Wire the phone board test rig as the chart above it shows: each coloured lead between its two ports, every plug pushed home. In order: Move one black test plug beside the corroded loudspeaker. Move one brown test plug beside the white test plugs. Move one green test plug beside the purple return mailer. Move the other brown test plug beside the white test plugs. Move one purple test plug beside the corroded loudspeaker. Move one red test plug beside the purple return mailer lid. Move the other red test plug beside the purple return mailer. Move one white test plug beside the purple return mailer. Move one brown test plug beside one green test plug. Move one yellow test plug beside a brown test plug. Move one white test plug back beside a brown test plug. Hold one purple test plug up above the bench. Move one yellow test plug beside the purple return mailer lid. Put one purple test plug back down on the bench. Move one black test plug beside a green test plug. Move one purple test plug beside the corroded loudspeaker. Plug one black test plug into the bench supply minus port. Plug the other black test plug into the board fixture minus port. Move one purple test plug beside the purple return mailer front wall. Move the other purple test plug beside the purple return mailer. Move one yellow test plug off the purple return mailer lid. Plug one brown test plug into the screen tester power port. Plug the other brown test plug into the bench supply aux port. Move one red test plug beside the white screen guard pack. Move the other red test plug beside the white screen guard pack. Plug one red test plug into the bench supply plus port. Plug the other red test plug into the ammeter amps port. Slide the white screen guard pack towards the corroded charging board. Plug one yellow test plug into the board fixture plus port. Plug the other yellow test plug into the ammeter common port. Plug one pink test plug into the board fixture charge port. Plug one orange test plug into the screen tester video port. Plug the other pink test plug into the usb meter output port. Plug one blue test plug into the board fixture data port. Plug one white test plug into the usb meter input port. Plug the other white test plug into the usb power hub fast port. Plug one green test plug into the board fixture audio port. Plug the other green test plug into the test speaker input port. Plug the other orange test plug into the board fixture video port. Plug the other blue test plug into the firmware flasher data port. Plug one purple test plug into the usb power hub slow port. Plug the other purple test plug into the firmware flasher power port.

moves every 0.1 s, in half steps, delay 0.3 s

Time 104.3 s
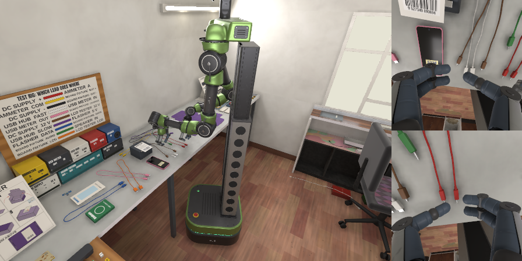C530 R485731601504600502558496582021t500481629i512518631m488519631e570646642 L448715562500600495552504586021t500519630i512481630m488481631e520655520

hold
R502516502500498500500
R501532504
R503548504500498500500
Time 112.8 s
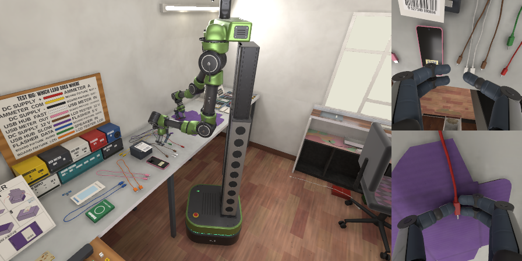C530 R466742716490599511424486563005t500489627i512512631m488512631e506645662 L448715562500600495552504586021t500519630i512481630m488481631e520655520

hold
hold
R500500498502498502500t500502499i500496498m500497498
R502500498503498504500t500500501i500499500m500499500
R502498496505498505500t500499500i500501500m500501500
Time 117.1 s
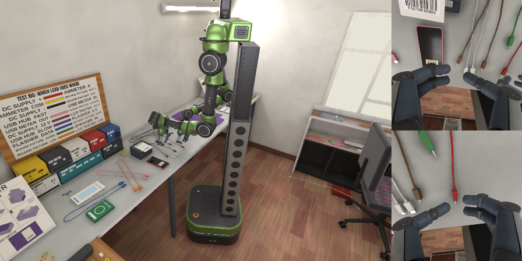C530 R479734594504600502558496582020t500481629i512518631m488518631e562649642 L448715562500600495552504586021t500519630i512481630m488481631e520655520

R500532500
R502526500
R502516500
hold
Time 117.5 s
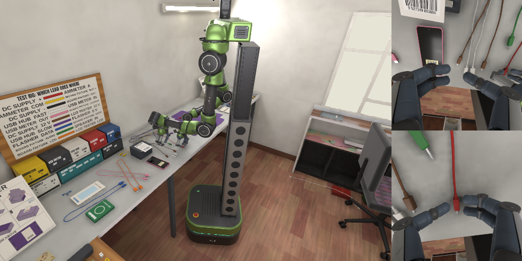C530 R479741594504600502558496581020t500481629i512518631m488518631e559650641 L448715562500600495552504586021t500519630i512481630m488481631e520655520

R504510502t500498502
Rt500497503
hold
Rt500496504
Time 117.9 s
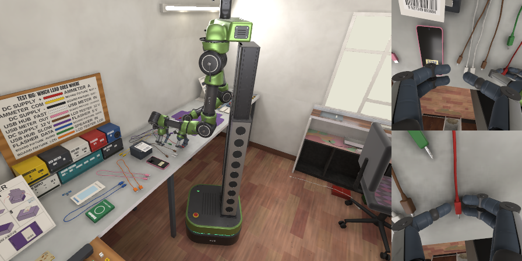C530 R478743593503600502558497581018t500483627i512518630m488518631e558651640 L448715562500600496552504586021t500519630i512481630m488481631e520655520

Rt500502503i500495500m500495500
Rt500502502
Rt500503502i500495500m500495500
Rt500503502i500495500m500495500
Rt500503502i500495500m500495500
Rt500498502i500495500m500495500
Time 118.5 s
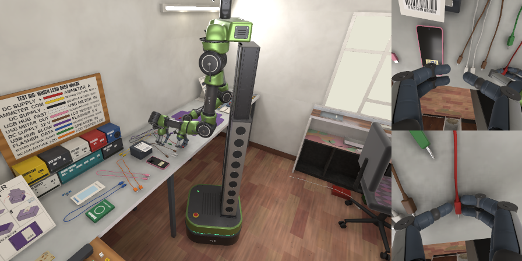C530 R478743593503600501558497581012t500485628i512514631m488514631e558651640 L448715562500600496552504586021t500519630i512481630m488481631e520655520

Rt500499501i500499499m500499499
Rt500503499i500497498m500497498
Rt500506497i500496497m500496497
Rt500507497
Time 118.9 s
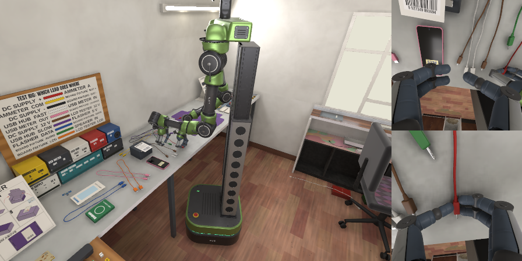C530 R478743593503600502558497581007t500486628i512511631m488511631e558651640 L448715562500600496552504586021t500519630i512481630m488481631e520655520

hold
hold
Rm500496498
hold
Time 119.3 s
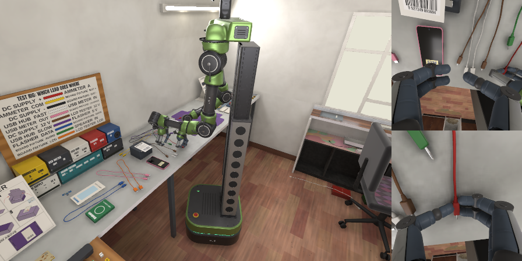C530 R478743593503600502558497581006t500487626i512511630m488510630e558651640 L448715562500600496552504586021t500519630i512481630m488481631e520655520

hold
R506494503501500496500
R505480505501498494500
R497456510501498494500
R484434514t500504499
R471412520t500503499i500497498m500497498
R460396525
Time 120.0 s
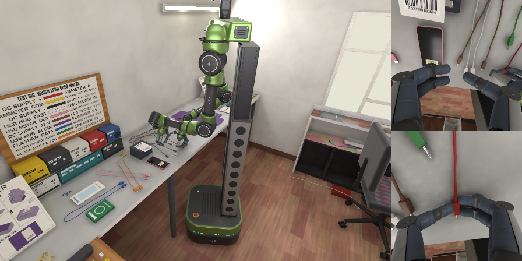C530 R479743594505600502558495581006t500488627i512511630m488510630e558651640 L448715562500600495552504586021t500519630i512481630m488481631e520655520

R454386530502500500500i500496498
R449384536502498500500t500505498m500496498
R450384542502494498500i500495498m500495498
R451386548502490498500t500506497
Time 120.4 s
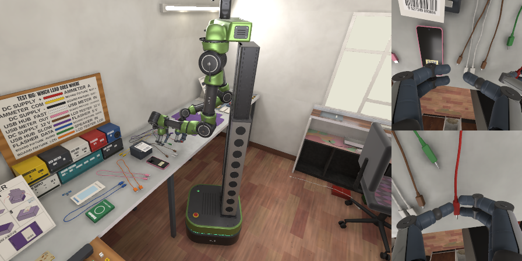C530 R475730597506600502558495582006t500487628i512511630m488511630e560650638 L448715562500600495552504586021t500519630i512481630m488481631e520655520

R455386555504486499500i500494497
R458390561504482499500m500494497
R465392570504478499500
R474398579506474501500
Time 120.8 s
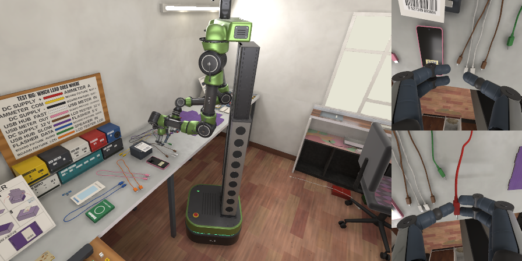C530 R466712603506600503556494583006t500488627i512511630m488511630e557652633 L448715562500600495552504586021t500519630i512481630m488481631e520655520

R485406589508468503500
R492416596511464507500
R497430602515462510500
R500446609518462514500
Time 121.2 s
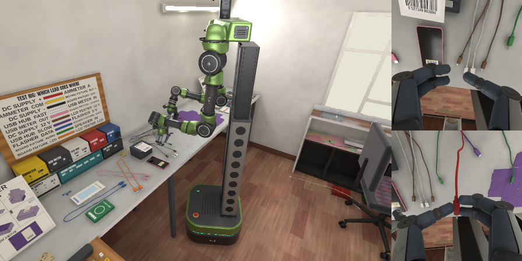C530 R460694614506600505546493589005t500488627i512511630m488510630e550653629 L448715562500600495552504586021t500519630i512481630m488481631e520655520

R500464613524462519500
R499480615527462522500
R501502615529462522500
R506522612532460518500
